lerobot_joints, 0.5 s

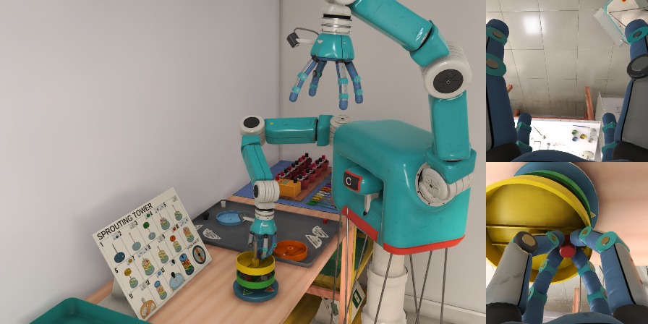R joints 82 46 -98 116 72 -61 -83, 386 -134 114, 11 7 -99, -99 11 -10, 14, tips 0 -13 124, 14 0 123, 0 14 124, -13 0 124. L joints 161 52 -146 50 -29 115 -81, 395 334 716, 10 0 -100, 0 -100 0, 126, tips 0 73 123, 73 0 123, 0 -73 123, -73 0 123. Torso joints 525. Base. Camera 839 1264 916, -26 -91 -31, -96 28 -2
{"right_j1.pos": 82.0, "right_j2.pos": 45.7, "right_j3.pos": -97.9, "right_j4.pos": 115.6, "right_j5.pos": 71.8, "right_j6.pos": -61.1, "right_j7.pos": -82.7, "right_grip.pos": 11, "right_thumb_x.pos": 0.0, "right_thumb_y.pos": -13.0, "right_thumb_z.pos": 123.8, "right_index_x.pos": 13.6, "right_index_y.pos": 0.0, "right_index_z.pos": 123.4, "right_middle_x.pos": 0.0, "right_middle_y.pos": 13.9, "right_middle_z.pos": 123.7, "right_ring_x.pos": -13.2, "right_ring_y.pos": 0.0, "right_ring_z.pos": 123.6, "left_j1.pos": 161.2, "left_j2.pos": 52.2, "left_j3.pos": -145.9, "left_j4.pos": 49.7, "left_j5.pos": -29.1, "left_j6.pos": 114.9, "left_j7.pos": -81.4, "left_grip.pos": 100, "left_thumb_x.pos": 0.0, "left_thumb_y.pos": 72.7, "left_thumb_z.pos": 123.1, "left_index_x.pos": 72.8, "left_index_y.pos": 0.0, "left_index_z.pos": 123.1, "left_middle_x.pos": 0.0, "left_middle_y.pos": -72.8, "left_middle_z.pos": 123.1, "left_ring_x.pos": -72.8, "left_ring_y.pos": 0.0, "left_ring_z.pos": 123.1, "t1.pos": 525.0, "forward.pos": 0.0, "left.pos": 0.0, "turn_left.pos": 0.0}

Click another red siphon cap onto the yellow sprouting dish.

{"right_j1.pos": 82.2, "right_j2.pos": 46.0, "right_j3.pos": -97.8, "right_j4.pos": 115.8, "right_j5.pos": 72.0, "right_j6.pos": -61.2, "right_j7.pos": -82.7, "right_grip.pos": 21, "right_thumb_x.pos": 0.0, "right_thumb_y.pos": -18.0, "right_thumb_z.pos": 122.8, "right_index_x.pos": 21.0, "right_index_y.pos": 0.0, "right_index_z.pos": 122.9, "right_middle_x.pos": 0.0, "right_middle_y.pos": 21.9, "right_middle_z.pos": 122.9, "right_ring_x.pos": -18.2, "right_ring_y.pos": 0.0, "right_ring_z.pos": 122.6, "left_j1.pos": 161.3, "left_j2.pos": 52.1, "left_j3.pos": -145.9, "left_j4.pos": 49.7, "left_j5.pos": -29.0, "left_j6.pos": 114.9, "left_j7.pos": -81.3, "left_grip.pos": 100, "left_thumb_x.pos": 0.0, "left_thumb_y.pos": 72.7, "left_thumb_z.pos": 123.1, "left_index_x.pos": 72.8, "left_index_y.pos": 0.0, "left_index_z.pos": 123.1, "left_middle_x.pos": 0.0, "left_middle_y.pos": -72.8, "left_middle_z.pos": 123.1, "left_ring_x.pos": -72.8, "left_ring_y.pos": 0.0, "left_ring_z.pos": 123.1, "t1.pos": 524.9, "forward.pos": 0.0, "left.pos": 0.0, "turn_left.pos": 0.0}
